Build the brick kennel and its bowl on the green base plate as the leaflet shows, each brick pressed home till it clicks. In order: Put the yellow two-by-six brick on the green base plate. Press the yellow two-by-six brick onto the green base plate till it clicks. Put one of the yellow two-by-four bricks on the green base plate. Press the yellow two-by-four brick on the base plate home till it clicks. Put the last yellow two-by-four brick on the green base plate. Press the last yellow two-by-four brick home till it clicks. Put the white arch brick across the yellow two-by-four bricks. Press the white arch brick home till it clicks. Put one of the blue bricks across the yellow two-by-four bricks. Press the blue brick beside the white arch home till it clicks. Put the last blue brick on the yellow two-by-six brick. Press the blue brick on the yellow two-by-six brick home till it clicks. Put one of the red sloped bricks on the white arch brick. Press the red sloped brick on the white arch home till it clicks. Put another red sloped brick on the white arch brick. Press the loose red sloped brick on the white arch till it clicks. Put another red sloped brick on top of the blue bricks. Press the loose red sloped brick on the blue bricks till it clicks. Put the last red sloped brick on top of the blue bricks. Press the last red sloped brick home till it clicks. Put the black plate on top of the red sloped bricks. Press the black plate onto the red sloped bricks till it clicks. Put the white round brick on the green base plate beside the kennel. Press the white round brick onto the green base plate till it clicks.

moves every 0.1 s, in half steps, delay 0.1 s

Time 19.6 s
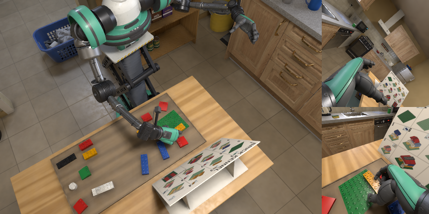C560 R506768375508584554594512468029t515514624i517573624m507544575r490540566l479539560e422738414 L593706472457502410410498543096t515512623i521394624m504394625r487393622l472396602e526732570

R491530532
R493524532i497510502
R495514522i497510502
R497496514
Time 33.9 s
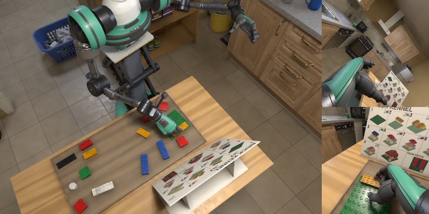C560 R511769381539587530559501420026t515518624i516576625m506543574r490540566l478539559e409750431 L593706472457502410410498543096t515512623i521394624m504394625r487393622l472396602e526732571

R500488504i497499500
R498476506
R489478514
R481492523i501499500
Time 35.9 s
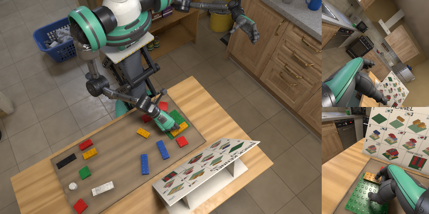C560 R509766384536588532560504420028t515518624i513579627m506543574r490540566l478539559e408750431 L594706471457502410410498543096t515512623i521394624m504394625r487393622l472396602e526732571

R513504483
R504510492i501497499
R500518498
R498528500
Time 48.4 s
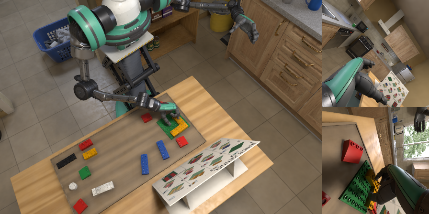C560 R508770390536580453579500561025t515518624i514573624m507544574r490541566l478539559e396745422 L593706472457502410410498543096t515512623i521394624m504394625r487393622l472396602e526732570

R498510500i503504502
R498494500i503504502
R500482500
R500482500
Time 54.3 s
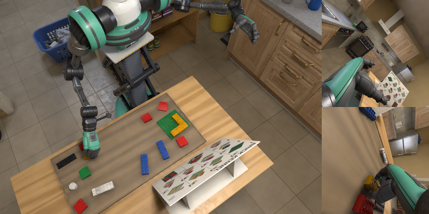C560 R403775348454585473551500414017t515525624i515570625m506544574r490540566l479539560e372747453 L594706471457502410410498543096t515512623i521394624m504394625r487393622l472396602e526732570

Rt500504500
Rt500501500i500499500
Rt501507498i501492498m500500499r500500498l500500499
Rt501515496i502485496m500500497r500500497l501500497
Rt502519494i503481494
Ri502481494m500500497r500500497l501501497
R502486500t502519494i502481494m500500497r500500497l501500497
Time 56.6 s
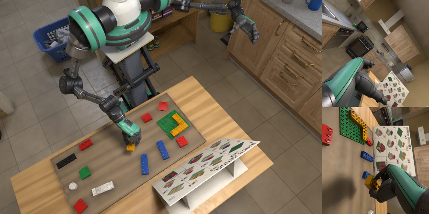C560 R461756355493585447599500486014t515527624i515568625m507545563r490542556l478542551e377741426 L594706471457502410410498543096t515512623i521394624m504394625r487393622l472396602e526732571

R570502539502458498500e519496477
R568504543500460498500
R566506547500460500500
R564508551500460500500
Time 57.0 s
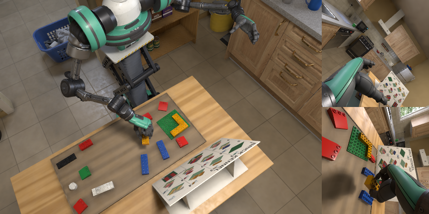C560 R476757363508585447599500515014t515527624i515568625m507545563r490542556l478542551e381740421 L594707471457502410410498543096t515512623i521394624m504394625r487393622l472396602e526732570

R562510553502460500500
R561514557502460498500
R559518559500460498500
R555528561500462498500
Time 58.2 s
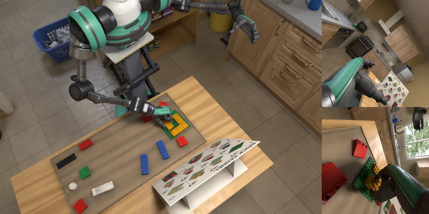C560 R499770385532585458579500561014t515527624i515568625m507545563r490542556l478542551e391742420 L594706471457502410410498543096t515512623i521394624m504394625r487393622l472396602e526732571

hold
R504504494502500498500
R506508490
R504508490
R502506496
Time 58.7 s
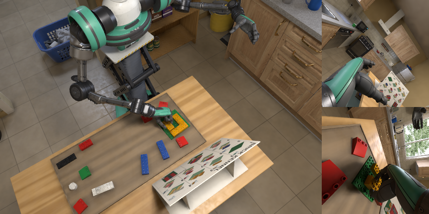C560 R500772384533585459579499561014t515527624i515568625m507545563r490542556l478542551e392743420 L594706471457502410410498543096t515512623i521394624m504394625r487393622l472396602e526732571

R500506500
R500506500
hold
hold
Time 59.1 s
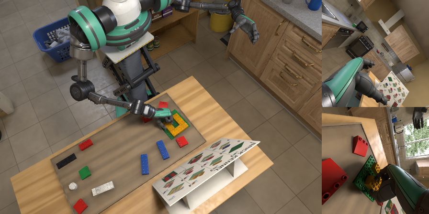C560 R500772384533585459579499561014t515527624i515568625m507545563r490543556l478542551e392743420 L594706471457502410410498543096t515512623i521394624m504394625r487393622l472396602e526732571

hold
Rt503519494r499501500
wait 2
R500500500t501510498i501490498
Rt499500500i500499500r501499500
R500498500t500499500i500501500
Rt500499500i500502500
Rt500498500i500502500
R500496500t500498500i500502500
R500480500t500494500i500505500m500499504r500499503l500498503
R496464498i500504500m500498507r500499504l500499503
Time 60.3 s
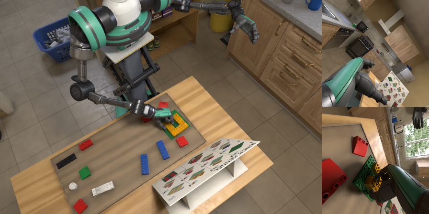C560 R500771384533585459579499561021t514523624i515572625m507544563r491542557l478542551e392742419 L594706471457502410410498543096t515512623i521394624m504394625r487393622l472396602e526732571

R481468485496500504500t501496500m500499509r500497505l501498506
R465484472494500508500r499499506l501499503
R471500477496500508500m499501505
R486514491r500501503l500500502
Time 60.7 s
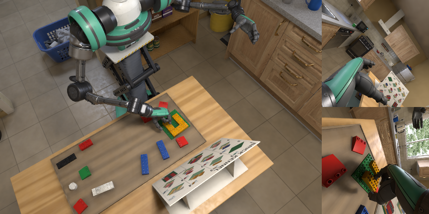C560 R495767380530585456579504561025t515519624i515575625m507543572r490540564l479540556e389740417 L594706471457502410410498543096t515512623i521394624m504394625r487393622l472396602e526732571

R498526500r500500502
R500530502m500500501r500500502
R498536502l500500502
R496544502
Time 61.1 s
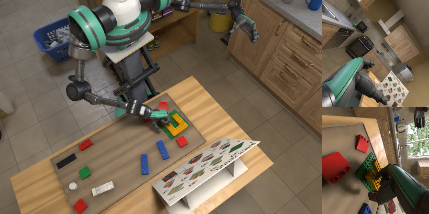C560 R495769380531584456579502561025t515519624i514574625m506543574r490540566l478540558e388740418 L593706472457502410410498543096t515512623i521394624m504394625r487393622l472396602e526732571

R496546500i502501501
R496544500l501499501
Ri502503502
R496542500
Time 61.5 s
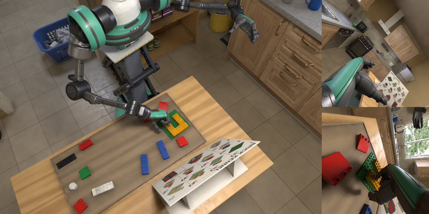C560 R495770380533583456579500561024t515519624i514573624m506543574r490540566l479539560e388741418 L593706472457502410410498543096t515512623i521394624m504394625r487393622l472396602e526732570

R496528500i503504502
R496512498
R500496498i503504502
R500482498e510498494
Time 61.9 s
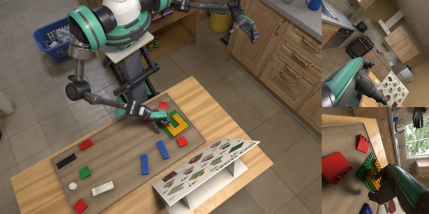C560 R495769380531585457579502561025t515519624i515575626m506543574r490540566l479539560e388740417 L594707471457502410410498543096t515512623i521394624m504394625r487393622l472396602e526732571

R500482502i502503501e508500496
Ri500500499
Ri499498499
R500498498i498498499
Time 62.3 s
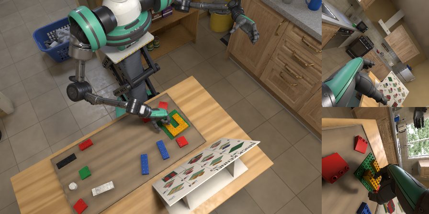C560 R495767380529585456579504561026t515519624i516577626m506544574r490540566l479539560e389740417 L594706472457502410410498543096t515512623i521394624m504394625r487393622l472396602e526732571

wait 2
Ri500499500
hold
R498498500t500497500i500502500
R494482494t500491500i500508500
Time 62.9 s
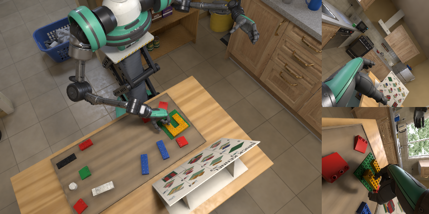C560 R495767380529585456579504561026t515519624i515575626m506544574r490540566l479539560e389740417 L594706471457502410410498543096t515512623i521394624m504394625r487393622l472396602e526732571

R485464483500502500500t500486500i500514500
R464458462500504498500t500483500i500517500
R443464441498506498500t500482500i500518500
R429474427498508498500t500482499i500514499
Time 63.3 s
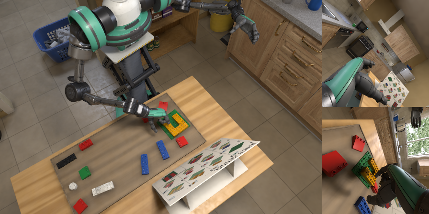C560 R490760374529585456580504559050t515503624i515592626m506544574r490540566l479539560e384736414 L594706471457502410410498543096t515512623i521394624m504394625r487393622l472396602e526732571

R425480423500508498500i500511498
R425486423500508498500
R426490421500508498500e472484499
R426494421498508498500e478486501
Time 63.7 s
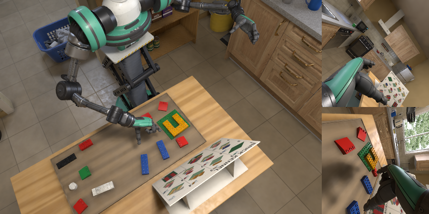C560 R474756358528584454584503555071t515488623i515605624m506544574r490540566l479539560e377732413 L594706471457502410410498543096t515512623i521394624m504394625r487393622l472396602e526732571

R425498423498508498500
R423498422498508500500
R423502422500508500500
R426502421498508500500
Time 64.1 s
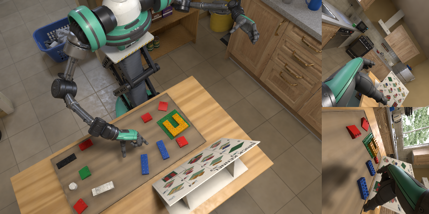C560 R458756342526583452587502550071t515488623i515605624m506544574r490540566l479539560e374728412 L594706471457502410410498543096t515512623i521394624m504394625r487393622l472396602e526732570

R427504423498510498500
R425506423498510498500
R425508423500508498500
R425514423498508500500
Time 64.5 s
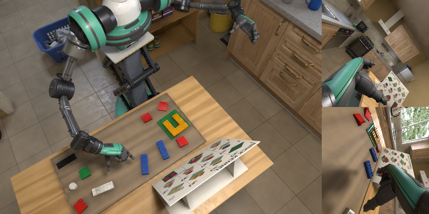C560 R443757325525583450589500545071t515488623i515605624m506544574r490540566l479539560e374725408 L594706471457502410410498543096t515512623i521394624m504394625r487393622l472396602e526732570

R427518425498508500500
R431526429498508500500
R441532437498508500500
R462538458500506500500
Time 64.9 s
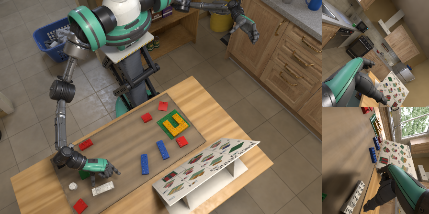C560 R428762310523582448592500540071t515488623i515605624m506544574r490540566l479539560e380721402 L594706471457502410410498543096t515512623i521394624m504394625r487393622l472396602e526732570

R483538481
R496524496
hold
hold
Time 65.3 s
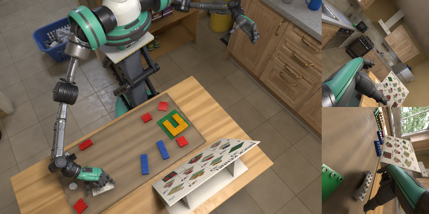C560 R425768306522582448592499539071t515488623i515605624m506544574r490540566l479539560e383720400 L594706471457503410410498543096t515512623i521394624m504394625r487393622l472396602e526732571

hold
hold
hold
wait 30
R500506502
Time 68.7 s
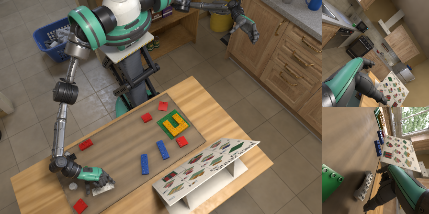C560 R425768306522582447592500538071t515488623i515605624m506544574r490540566l479539560e383720400 L594706471457502410410498543096t515512623i521394624m504394625r487393622l472396602e526732570

R500512504
R500518504
R500522502498500498500
R500524500
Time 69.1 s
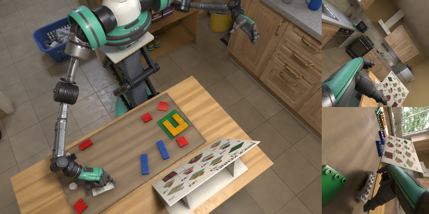C560 R425771307522582447592500539071t515488623i515605624m506544574r490540566l479539560e383721401 L594706471457502410410498543096t515512623i521394624m504394625r487393622l472396602e526732570

R500524500500500500500
R500516500
R500510500
R500504500
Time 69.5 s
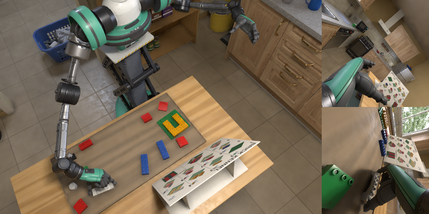C560 R425775307522582447592500538071t515488623i515605624m506544574r490540566l479539560e385722401 L594706471457502410410498543096t515512623i521394624m504394625r487393622l472396602e526732570

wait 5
Rt500505501i500499500
Rt500509501i500495501
Rt500509501i500495501
Rt500508502i500496501
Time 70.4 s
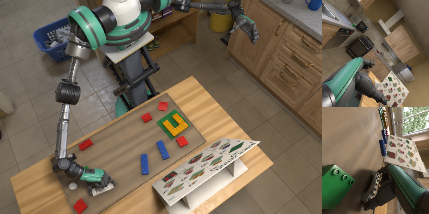C560 R425775307522582447592500539067t515491623i515602625m506544574r490540566l479539560e385722401 L594706471457502410410498543096t515512623i521394624m504394625r487393622l472396602e526732570

Rt500516504i500489503m500500497r500500497l500500498
Rt500524504i500481504
Rt501526503i501481503m500500497r500500497l501500497
R502486502m500500497r500500497l501501497
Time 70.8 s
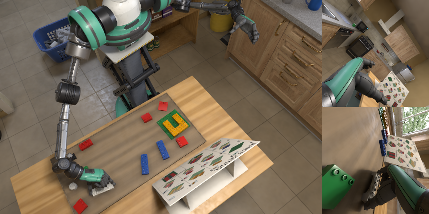C560 R425775307522582447592500538065t514492624i515600626m506544572r490540564l479539558e385722401 L594706471457502410410498543096t515512623i521394624m504394625r487393622l472396602e526732570

R504464504t501524503m500500497r500500497
R519446519500498500500t501521502i501480503m500500497r500500497l500500498
R540440544500496500500m500500497r500500497l500500498
R557448565500494500500
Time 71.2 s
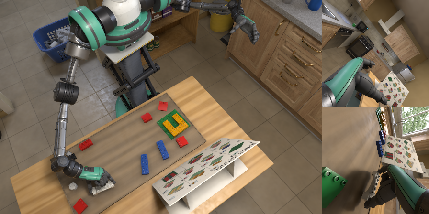C560 R427768309523582447592500539063t515494625i516601625m506544568r490540561l479539555e379723404 L594706471457503410410498543096t515512623i521394624m504394625r487393622l472396602e526732570

R567458573500494500500i500480503m500500497r500501497l500501498
R571470575500492498500
R573476575500492498500m500500497l500501498
R573482577502492500500
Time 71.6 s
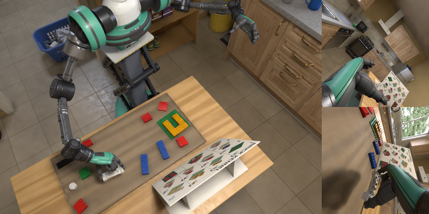C560 R441759324525582448590500543063t515494624i515601625m506544565r490541558l479540553e373727411 L594706471457502410410498543096t515512623i521394624m504394625r487393622l472396602e526732570

R573486577502492500500m500501498r500501499l500501499
R573488577500492498500
R573488577500492498500
R572492579500492500500r499501499
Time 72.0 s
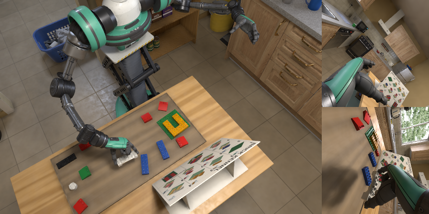C560 R456756341528582449588500548063t515494624i515601625m506545563r490542557l478541551e373730415 L594706471457502410410498543096t515512623i521394624m504394625r487393622l472396602e526732570

R572494579500492500500
R572496579502492500500
R573496577502492500500
R573500577500492498500
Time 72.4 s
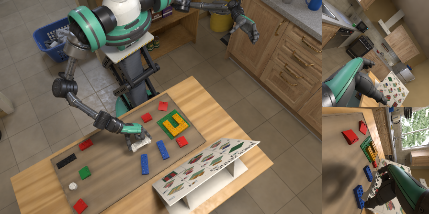C560 R471755357530582451585500552063t515494624i515601625m506545563r490542556l478541551e376733416 L594706471457502410410498543096t515512623i521394624m504394625r487393622l472396602e526732570

R573502577500494498500
R573504577500494500500
R573504577500492500500
R573510577500492500500
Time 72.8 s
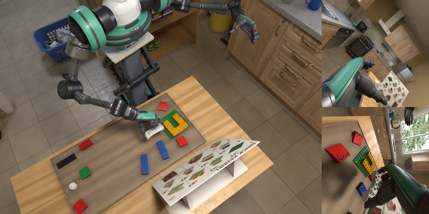C560 R486755373532582453583500556063t515494624i515601625m506545563r490542556l478541551e382737416 L594706471457502410410498543096t515512623i521394624m504394625r487393622l472396602e526732571

R571516577500492498500
R565524571500494498500
R553532559500494500500
R534536538
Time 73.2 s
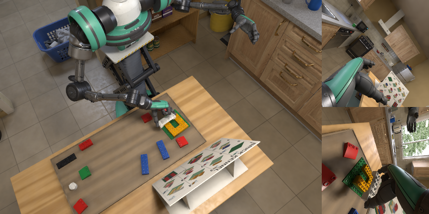C560 R501759389535582454580500560063t515494624i515601625m506545563r490542556l478541551e391742418 L594706471457502410410498543096t515512623i521394624m504394625r487393622l472396602e526732571

R513534515e509514518
R502524502
R498510500
R498502500
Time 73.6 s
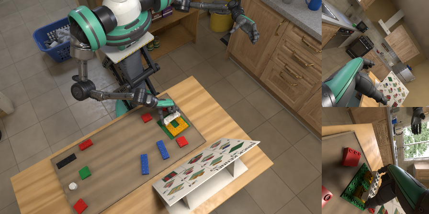C560 R504765392535582454579500561063t515494624i515601625m506545563r490542556l478541551e392743421 L594706471457502410410498543096t515512623i521394624m504394625r487393622l472396602e526732571

hold
hold
R500502500
R502504500502502498500
R502506500
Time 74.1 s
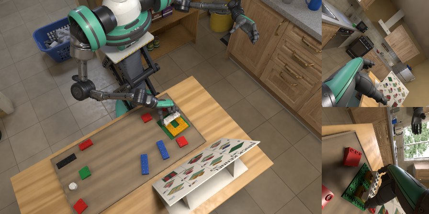C560 R504766392535582454579500561063t515494624i515601625m506545563r490542556l478541551e392744421 L594706471457502410410498543096t515512623i521394624m504394625r487393622l472396602e526732571

R500506500
R500506500
R500506500
R500504500
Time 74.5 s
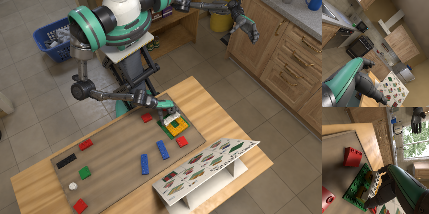C560 R504767392535582455580499561064t515494624i515600625m506545563r490542556l478541551e392744422 L594706471457502410410498543096t515512623i521394624m504394625r487393622l472396602e526732570

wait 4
Rt501511502i500490502
R498500500t501500500i500499500
Rt500499500i500501500
Rt500498500i500501500
R500498500t500499500i500501500
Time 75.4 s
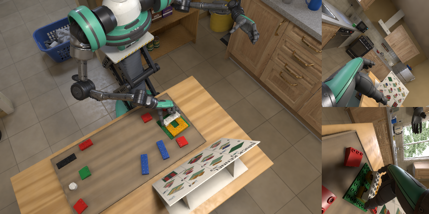C560 R504767392535582455580499561067t514492624i515603624m506545563r490542556l478541551e392744422 L594706471457502410410498543096t515512623i521394624m504394625r487393622l472396602e526732570

R500496500t500498500i500501500
R500480498t501497499i501503499m500499504r500500503l500499502
R496464496498500502500t501497499m500498507r500499504l501498505
R479464485492500510500i500502499m500498508r501497504l500499504
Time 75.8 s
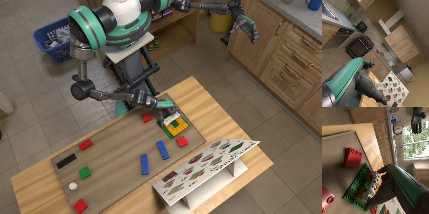C560 R504765392535582455580499560070t514489623i515604624m506544565r490542558l478541552e392743421 L594706471457502410410498543096t515512623i521394624m504394625r487393622l472396602e526732570

R459474470485500519500m500500506r500499505
R450482462483500525500m500501505l500500502
R452490464483500525500r500500504
R469500477489500516500r500500502
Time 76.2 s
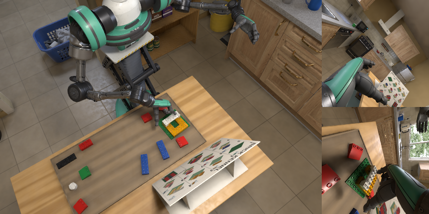C560 R495760386524581446578516560070t515487623i515602625m506543573r490540563l478540556e389738415 L594706471457502410410498543096t515512623i521394624m504394625r487393622l472396602e526732570

R488510491r500500502l501500502
R498522500i500504499r500500502
R500530502
R498536504i501504499l500500501
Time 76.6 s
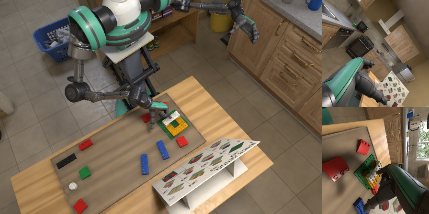C560 R493762384521580444578521559071t515487623i513603624m506544574r490540566l479540558e388738415 L594706471457502410410498543096t515512623i521394624m504394625r487393622l472396602e526732570

R498538504l500499501
R500538500
R500538500i506503500
Ri507504500
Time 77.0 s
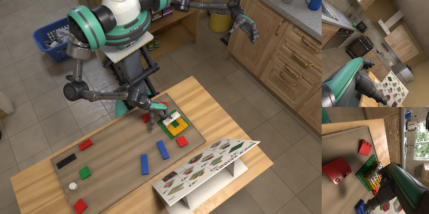C560 R492764384525579444579517559071t515488623i510604624m506544574r490540566l478539560e386738416 L593706472457502410410498543096t515512623i521394624m504394625r487393622l472396602e526732570

R500532500i508504499
R502518500i509504499e516506499
R502498498i510505499
R502480498i511505499
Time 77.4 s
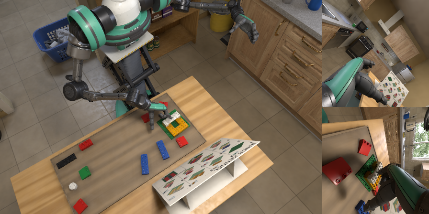C560 R492764384524580445579517559071t515487623i511604624m506544574r490540566l478539560e387739416 L593706472457502410410498543096t515512623i521394624m504394625r487393622l472396602e526732571

R502468498i511505499
R500472500
Ri497502499
Ri494501499
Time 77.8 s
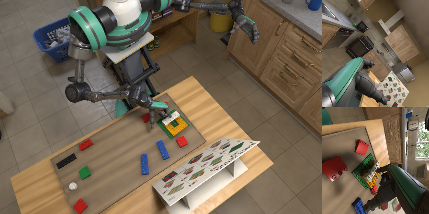C560 R493759384521580444578521559072t515487623i522605624m506544574r490540566l478539560e389738414 L594706471457502410410498543096t515512623i521394624m504394625r487393622l472396602e526732571

Ri494501499
hold
hold
hold
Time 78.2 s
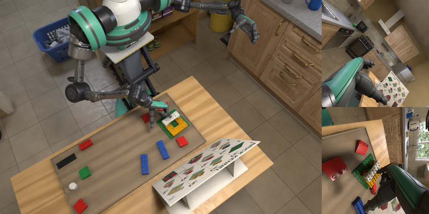C560 R493759384521580444578522559071t515487623i516603625m506544574r490540566l478539560e389738414 L594706471457502410410498543096t515512623i521394624m504394625r487393622l472396602e526732571

hold
hold
hold
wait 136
R500480498500504500500
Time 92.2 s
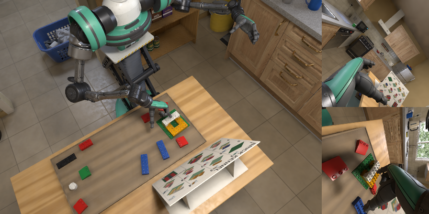C560 R493759384521580444578522559071t515487623i516604624m506544574r490540566l478539560e389738414 L594706471457502410410498543096t515512623i521394624m504394625r487393622l472396602e526732571

R500462494500510500500
R503460486500522498500
R503470482502532496500
R505480480502538494500
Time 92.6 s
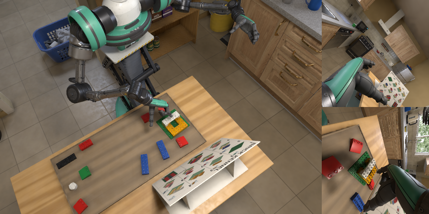C560 R493752381514580442585520548071t515487623i516604624m506544574r490540566l478539560e392737413 L594706471457502410410498543096t515512623i521394624m504394625r487393622l472396602e526732571

R503486478502538496500
R503490478500538496500
R503492478500538496500e528514511
R505496478500538494500
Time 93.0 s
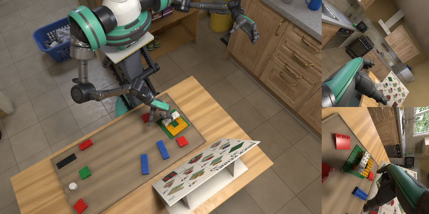C560 R493750376500581441596517523071t515487623i516604624m506544574r490540566l478539560e397740414 L594706471457502410410498543096t515512623i521394624m504394625r487393622l472396602e526732571

R505496478500538496500
R503498478500538496500
R503500476500538496500
R503500476498538494500
